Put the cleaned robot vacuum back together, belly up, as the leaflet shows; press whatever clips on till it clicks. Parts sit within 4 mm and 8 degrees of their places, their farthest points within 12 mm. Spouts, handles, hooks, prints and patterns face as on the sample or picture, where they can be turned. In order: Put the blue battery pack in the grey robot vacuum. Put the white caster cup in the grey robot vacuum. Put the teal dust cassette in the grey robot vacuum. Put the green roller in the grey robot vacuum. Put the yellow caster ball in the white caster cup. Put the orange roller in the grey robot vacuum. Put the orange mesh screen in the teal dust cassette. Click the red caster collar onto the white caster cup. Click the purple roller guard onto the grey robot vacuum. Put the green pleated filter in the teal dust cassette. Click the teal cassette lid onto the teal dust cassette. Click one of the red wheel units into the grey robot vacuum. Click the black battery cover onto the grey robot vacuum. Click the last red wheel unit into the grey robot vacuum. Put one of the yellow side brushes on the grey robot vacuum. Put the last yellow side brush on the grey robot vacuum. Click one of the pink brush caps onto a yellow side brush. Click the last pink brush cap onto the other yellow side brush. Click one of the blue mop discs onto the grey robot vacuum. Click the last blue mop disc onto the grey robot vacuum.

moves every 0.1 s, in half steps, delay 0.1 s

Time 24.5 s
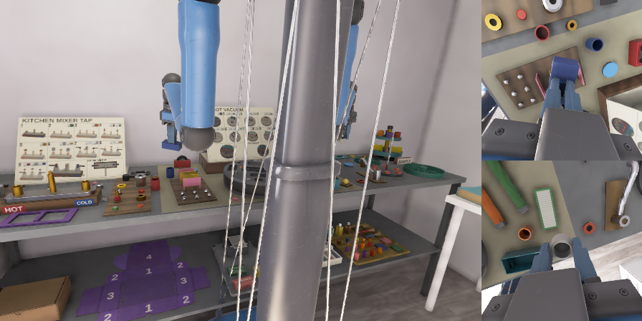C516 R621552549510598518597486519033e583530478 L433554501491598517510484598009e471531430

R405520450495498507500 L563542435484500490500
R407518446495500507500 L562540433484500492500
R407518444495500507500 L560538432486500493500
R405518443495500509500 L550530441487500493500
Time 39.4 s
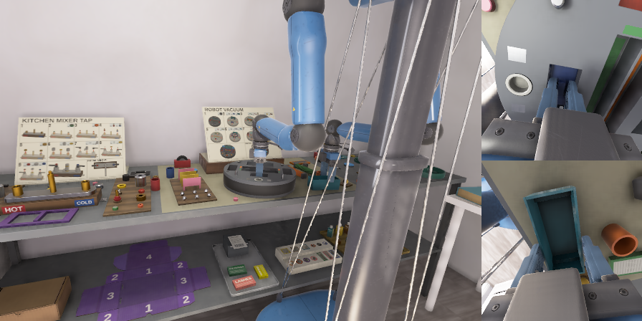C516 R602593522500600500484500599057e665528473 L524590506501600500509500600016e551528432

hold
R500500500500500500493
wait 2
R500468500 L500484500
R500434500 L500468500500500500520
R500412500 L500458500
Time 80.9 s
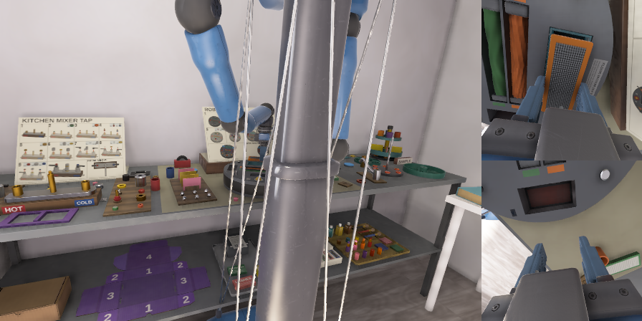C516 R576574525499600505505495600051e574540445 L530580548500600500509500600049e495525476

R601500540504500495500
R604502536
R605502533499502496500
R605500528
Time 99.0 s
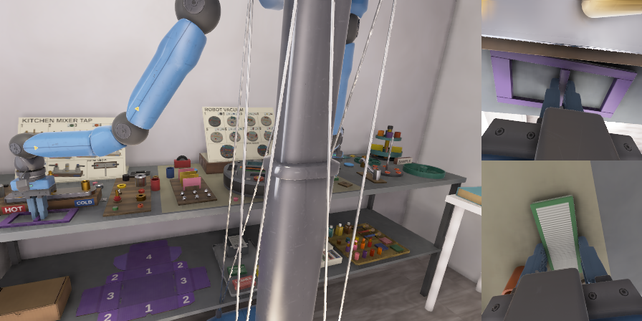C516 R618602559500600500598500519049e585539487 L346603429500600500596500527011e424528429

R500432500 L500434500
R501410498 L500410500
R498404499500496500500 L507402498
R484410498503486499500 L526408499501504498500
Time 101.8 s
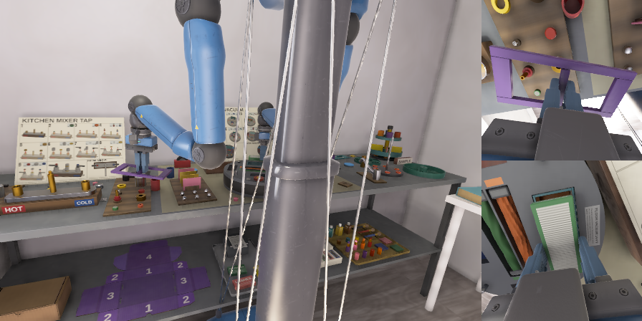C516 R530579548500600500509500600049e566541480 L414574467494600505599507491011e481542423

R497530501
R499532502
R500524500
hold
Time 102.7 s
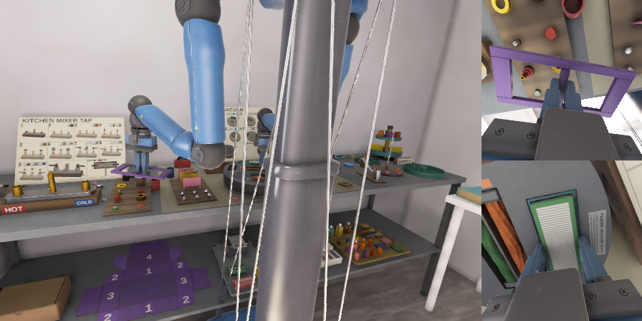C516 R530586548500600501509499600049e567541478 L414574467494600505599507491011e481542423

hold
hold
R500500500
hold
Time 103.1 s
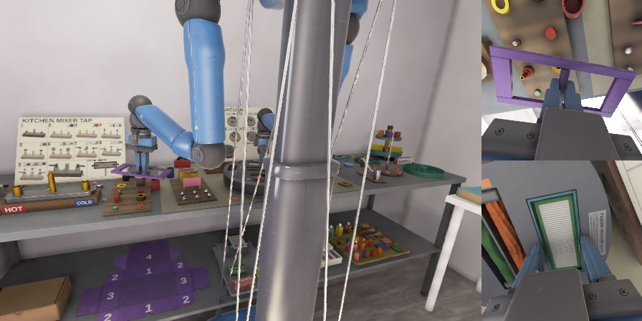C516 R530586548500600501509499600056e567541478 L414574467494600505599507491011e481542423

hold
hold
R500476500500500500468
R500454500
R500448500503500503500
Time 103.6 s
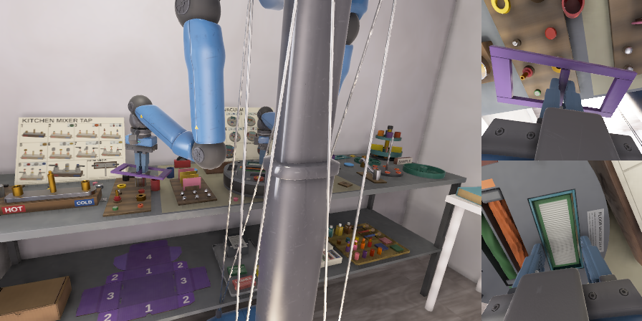C516 R530583548500600501509499600056e567541478 L414574467494600505599507491011e481542423

R500456500507500505500
R500474500506500502500
hold
hold
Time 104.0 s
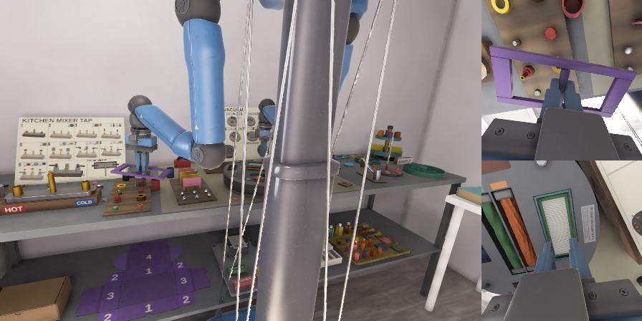C516 R530575548498600504509496599024e566541479 L414574467494600505599507491011e481542423

hold
hold
hold
B500499500
B501495500
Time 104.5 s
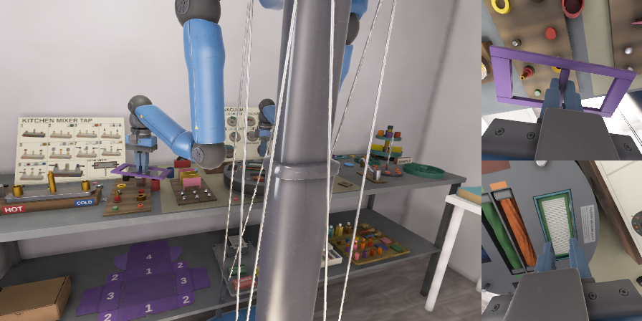C516 R530575548498600504509496599024e566541479 L414574467494600505599507491011e481542423

B502489500
B503481500
R505500504 B504473500
B505465500
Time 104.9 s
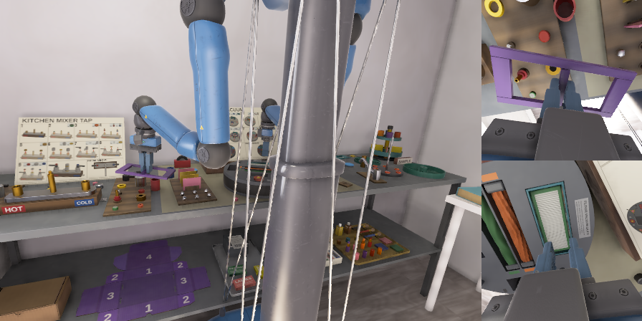C516 R534575551498600504509496599024e570541481 L418574469494600505599506491011e485542425

B506458500
B507452500
B508447500
B509443500
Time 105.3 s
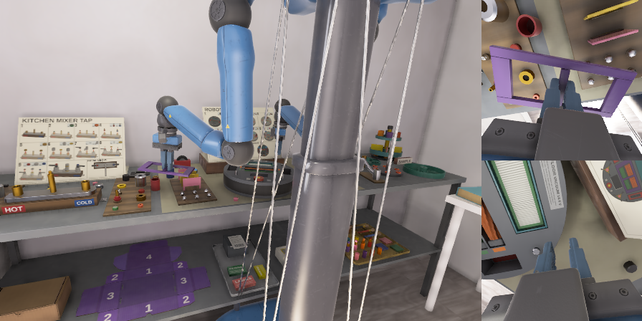C516 R552575560498600504509496599024e586541489 L436574479494600505599507491011e501542434

B510439500
B510436500
B510434499
B510433499
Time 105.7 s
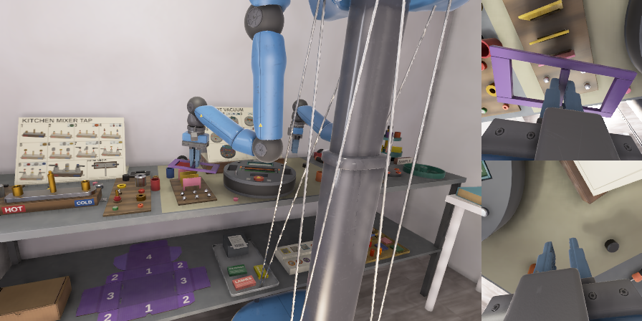C516 R576575573498600504509496599024e610541502 L461574492494600505599506491011e524542446

B510432500
B510433500
B510436500
B510439500
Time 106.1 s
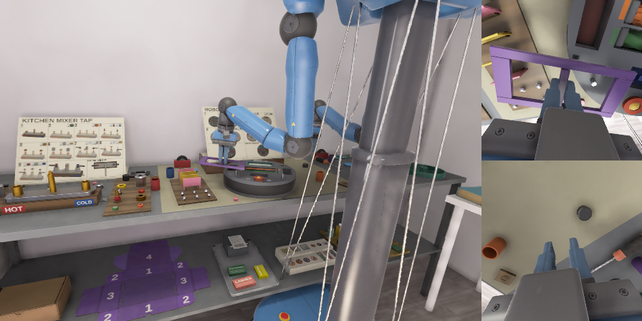C516 R604575587498600504510496599024e637541516 L488574506494600505599507491011e551542460

B509442500
B508446500
B508451500
B507457500
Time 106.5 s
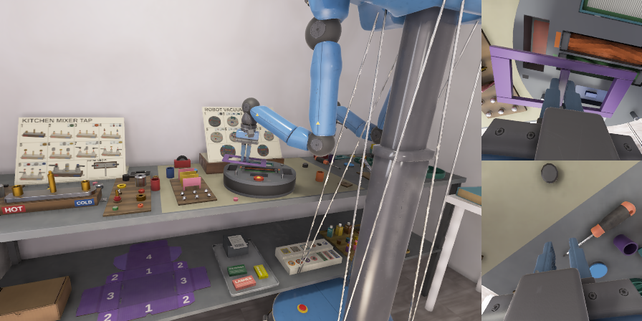C516 R626575600498600504510496599024e660541528 L510574518494600505599507491011e574542473

B505464500
B504472500
B503479500
B502487500
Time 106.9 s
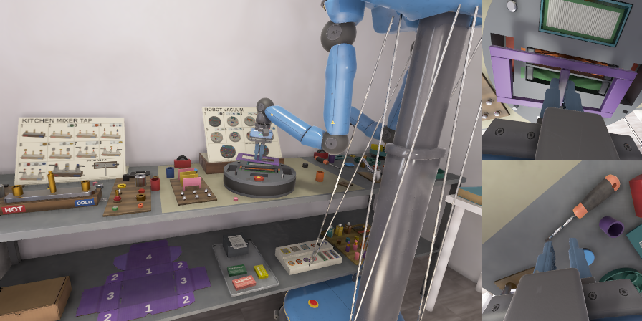C516 R640575607498600504510496599024e676541537 L524574526493600505599507491011e591542481

B501494500
hold
hold
R517498531499492497500 L497514497498500495500
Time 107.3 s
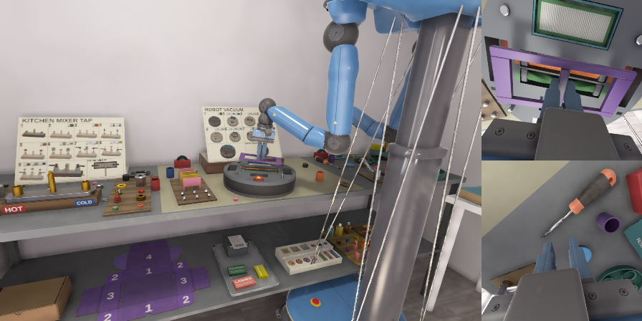C516 R641575608498600504510496599024e678541538 L525574526494600505599507491011e592542482

R537500564497482497500 L498528495494500492500
R549500585494478498500 L501530496494500492500
R554500593494476498500 L503524499494500494500
R554500593497474497500 L502514501
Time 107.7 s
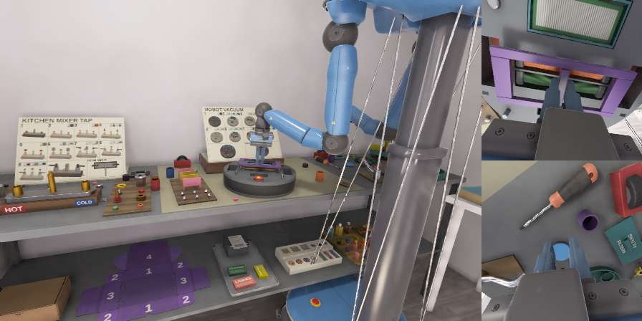C516 R649575622499600501496499600024e676539547 L525579525499600501600501491011e590542483

R552498592501474498500
R552496592501474498500
R552498594503474499500
R552506594502474501500
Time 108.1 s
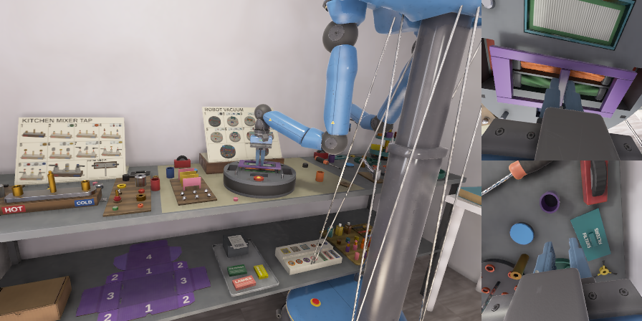C516 R661575642500600499477501597024e676532564 L525581525500600500600500491011e590542484

R549518589500474500500
R536548566501478498500 L500500500
R522578540503482499500
R509582516502488501500
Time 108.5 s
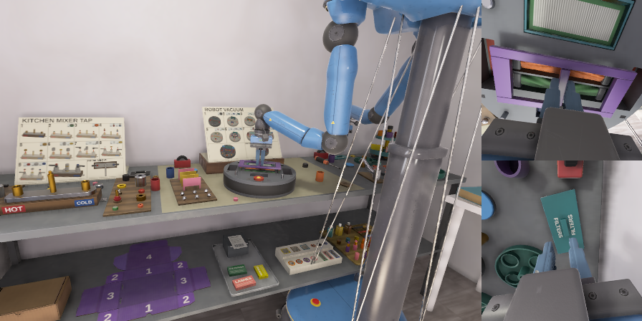C516 R670583659500600499460501592024e679523579 L525581526500600500600500491011e590542484

R501566504
R498540499
hold
hold
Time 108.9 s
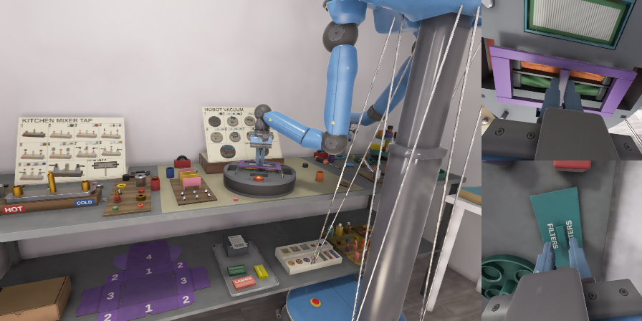C516 R671595660500600500456500590024e679520583 L525581525500600500600500491011e590542484

hold
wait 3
R498498499
hold
hold
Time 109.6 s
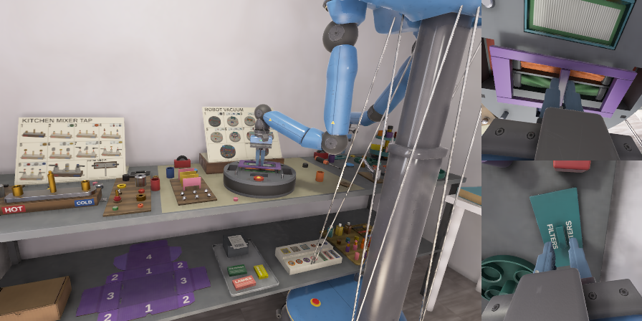C516 R670595660500600500456500590024e679520582 L525581525500600500600500491011e590542484

hold
L502510501
L502520501
L503522499500502500500
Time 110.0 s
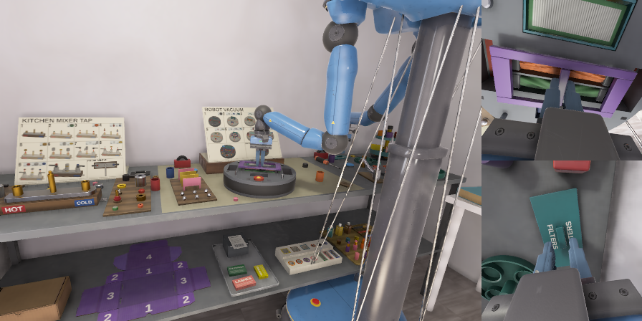C516 R670595660500600500456500590024e679520582 L525583525500600500600500491011e591542483

L500518500
L500512500
hold
hold
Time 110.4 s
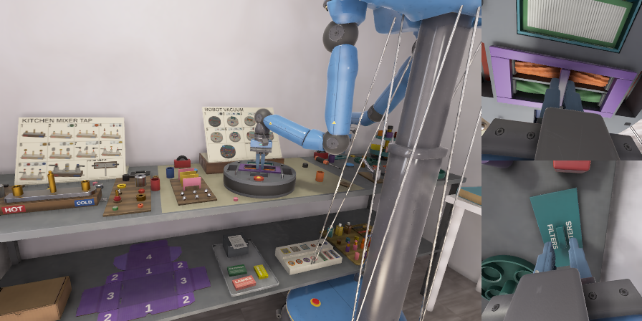C516 R670595660500600500456500590024e679520582 L525585525500600500600500490011e591542483

R500500500 L500512500
L500520500
L500528500
L500534500
L500534500
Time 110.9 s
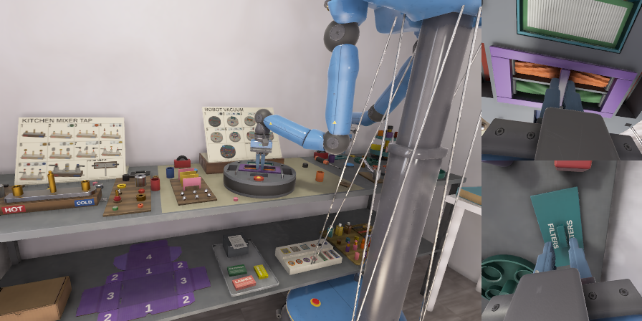C516 R671595660500600500456500590024e679520582 L525586525499600500600501490011e591542483

hold
L501524498
L501512498
L500504500
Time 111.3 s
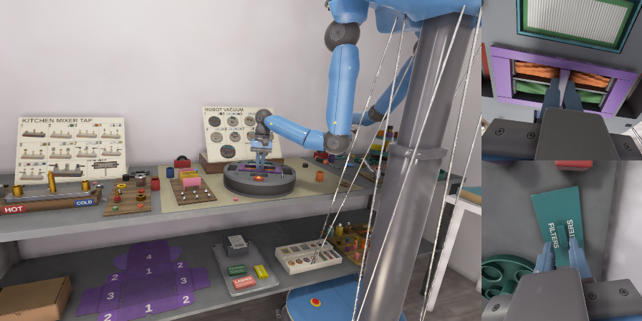C516 R671595660500600500456500590024e679520582 L525586525499600500600501490011e591542483

L500496500
L500494500
hold
hold
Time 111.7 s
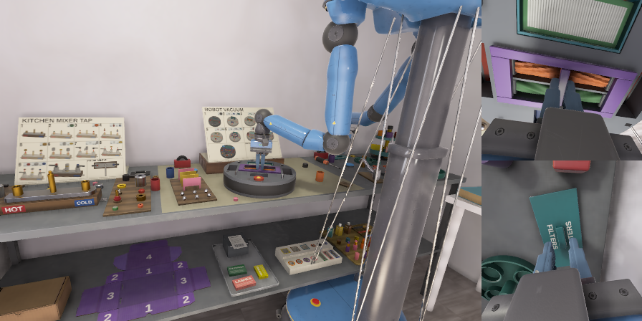C516 R670595660500600500456500590024e679520582 L525586525500600500600500490011e591542483

L500496500501500498510
L500498500501500498507
L500500500
hold
hold
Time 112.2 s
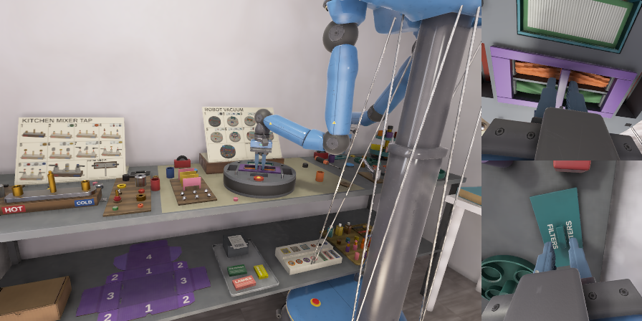C516 R671595660500600500456500590024e679520582 L525586526500600500600500490021e591542483

hold
hold
hold
R502514501
R503528503
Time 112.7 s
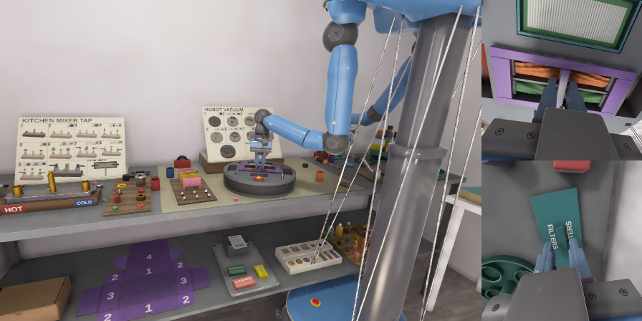C516 R670595660500600500456500590024e679520583 L525586526500600500600500490018e591542483

R503532503
R502526501
R500514500
R500504500
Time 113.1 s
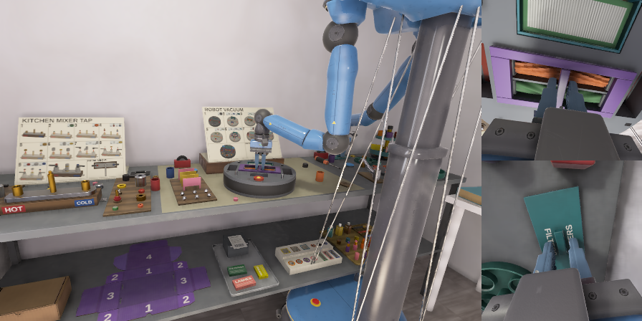C516 R671601661500600500456500590024e679518585 L525586526500600500600500490018e591542483

hold
R501500498500500500476
hold
hold
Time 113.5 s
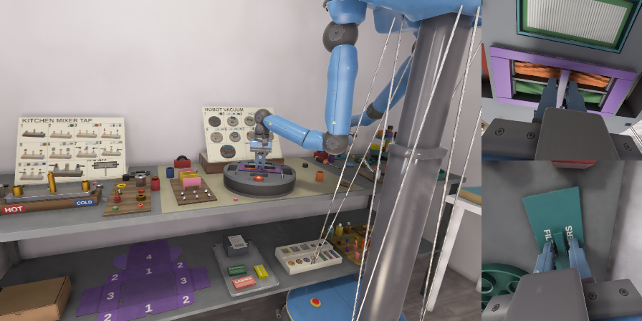C516 R671601661500600500456500590024e679518585 L525586525500600500600500490018e591542483

hold
hold
hold
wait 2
R500468500 L500480500
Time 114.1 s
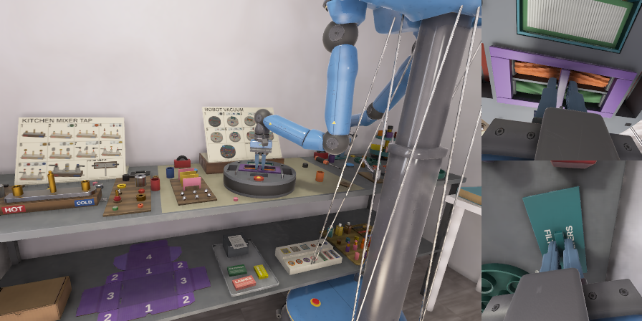C516 R671601661500600500456500590011e679518585 L525586526500600500600500490018e591542483

R500434500 L500462500499498502506
R501412498 L504452506504490506500
R504402495500502500500 L514452515507480509500
R518402485500512500500 L530468530506472506500
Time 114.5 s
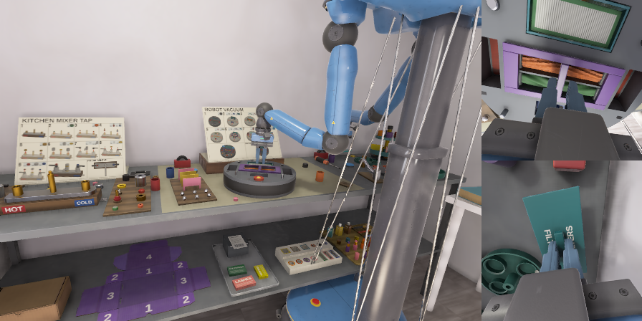C516 R671584661500600501457499590011e679522581 L526576527496600503600504498024e591542482

R536414470500522500500 L546486546506468502500
R556440454498526499500 L554496553505466498500
R570464440498526499500 L556498553503466497500
R578478434502526501500 L556500553503466497500
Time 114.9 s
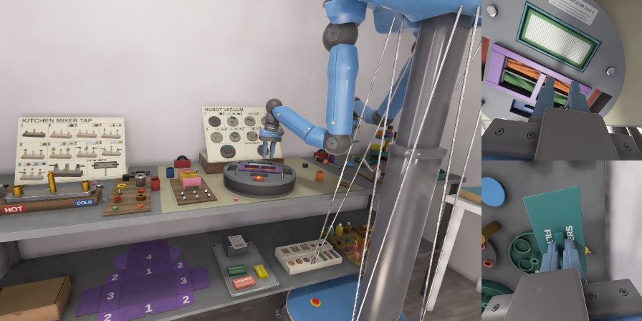C516 R680571653500600501471499596011e682526575 L536574536495600505598504520024e592542480

R580482435508526501500 L556502553504466495500
R580484435513526498500 L556502553504466495500
R580484435516526497500 L556500553504466495500
R579482437515526499500 L556502553504466495500
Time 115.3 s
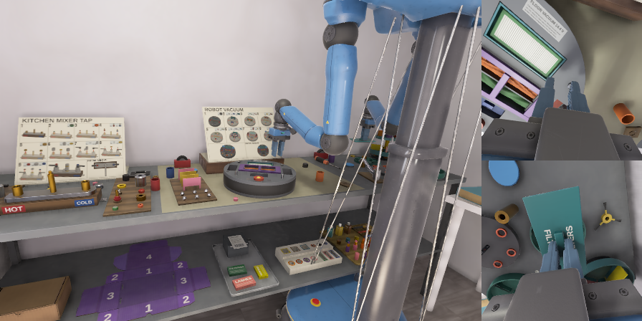C516 R697567639501600509490492599011e689534561 L548575548496600505589501545024e589542479

R578482440513526498500 L555502555503466497500
R567486447510522497500 L555500555501464496500
R552490459505516498500 L555500555502464494500
R529494478503508499500 L556502553502466494500
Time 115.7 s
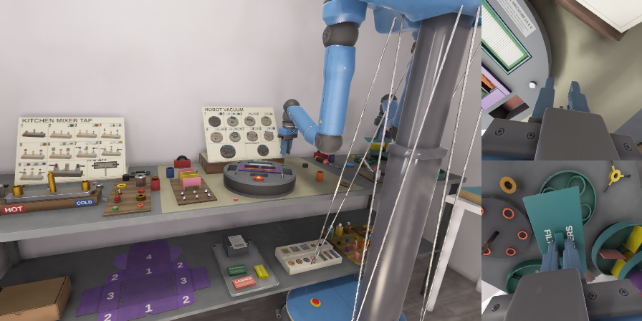C516 R713563626504598517508482598011e691539547 L560575560497600506574498567024e585542484

L556502553502466494500
L555500555501466496500
L554500553501466496500
L547500546499470496500
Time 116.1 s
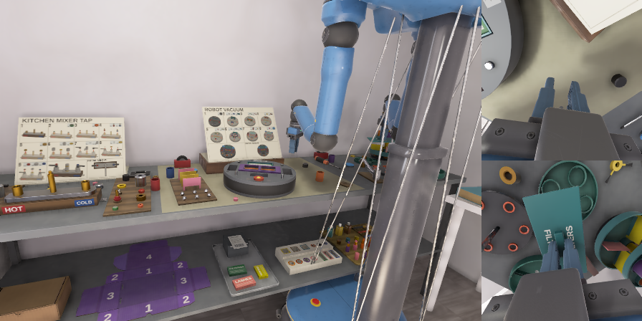C516 R715563625505598518510482598011e692539545 L574575573498600506552496585024e583542494

L538500537499470496500
L522498521501460496500
L507500505501448496500
L500500500501440496500
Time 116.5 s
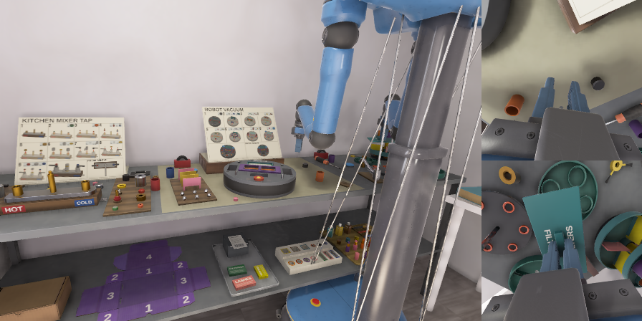C516 R715563625505598518510482598011e692539545 L580575578499600505524495597024e583542499

L498500499501438496500
L498498499501438496500
L500500500501444496500
L500500500501466498500
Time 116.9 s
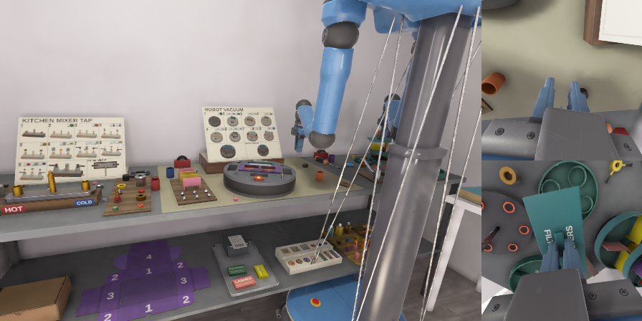C516 R715563625505598518510482598011e692539545 L579575578499600506478494597024e583542499

hold
L501498498500498500500
hold
L500500500
hold
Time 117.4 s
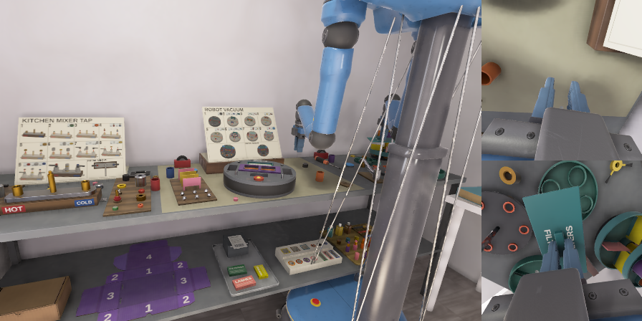C516 R715563625505598518510482598011e692539545 L579575578499600506473494596024e583542499

B500502500
B500507500
B500512500
B500517500
B500522500
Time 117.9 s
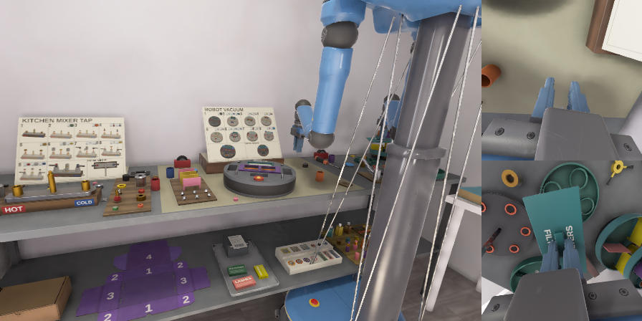C516 R713563624505598518510482598011e689539544 L578575578499600506473494596024e581542498

B500527500
B500531500
B500535500
B500539500
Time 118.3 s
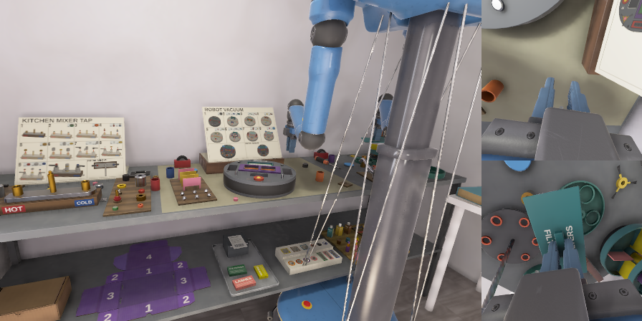C516 R700563620505598518510482598011e675539539 L564575573499600506473494596024e566542493

B500543500
B500547500
B500551500
B500554500
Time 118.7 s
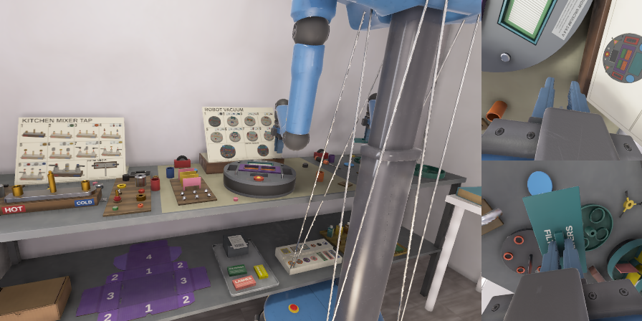C516 R685563614505598518510482598011e661539534 L549575568499600506473494596024e552542488

B500556500
B500559500
B500561500
B500563500
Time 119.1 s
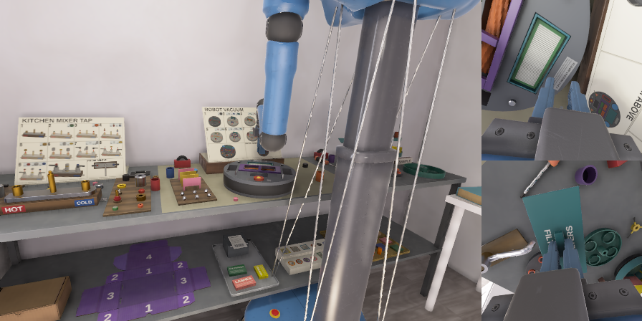C516 R658563605505598518510482598011e631539524 L522575558499600506473494596024e522542478

B500564500
B500566500
B500567500
B500567500
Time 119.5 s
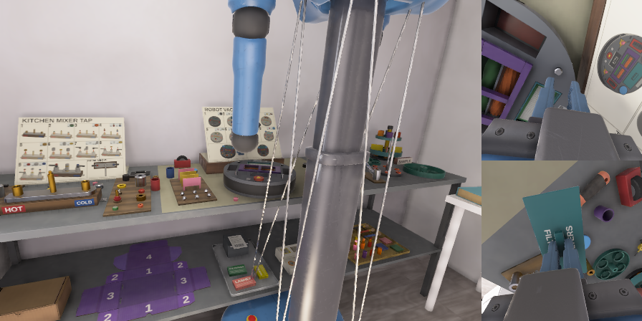C516 R634563597505598518510482598011e611539517 L498575550499600506473494596024e502542471

B500567500
B500567500
B500567500
B499565500
